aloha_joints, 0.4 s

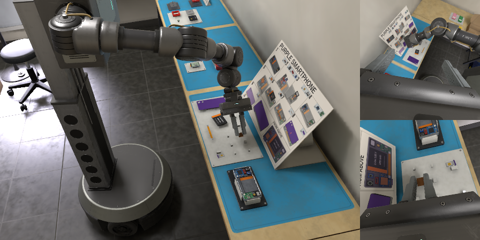R joints 83 1 -132 57 -83 -14 51, 611 -302 57, 16 -68 -72, -97 -22 0, 17. L joints 127 37 -60 126 -72 21 -40, 394 70 602, 38 -65 -66, -89 -46 -6, 110. Torso joints 814. Base. Camera 458 -1164 958, -6 72 -69, 100 1 -7
[2.211, 0.640, -1.040, 2.207, -1.258, 0.367, -0.698, 1.00, 1.444, 0.019, -2.307, 0.992, -1.452, -0.240, 0.888, 0.16, 0.814, 0.000, 0.000, 0.000]

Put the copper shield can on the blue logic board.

[2.209, 0.640, -1.040, 2.210, -1.257, 0.365, -0.696, 1.00, 1.497, 0.250, -2.331, 1.179, -1.382, -0.323, 0.869, 0.14, 0.815, 0.000, 0.000, 0.000]
